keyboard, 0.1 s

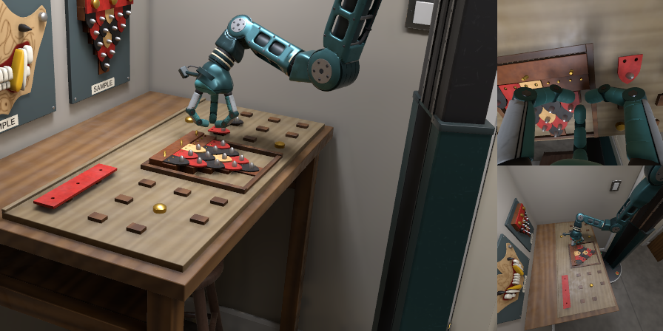R -53 531 1477, -1 100 0, 87 1 50, 18, tips 0 -18 136, 15 9 136, -15 9 136. Base. Camera 601, 3 39 92, 100 -7 0

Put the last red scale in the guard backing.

> d6 f1 w20 q1
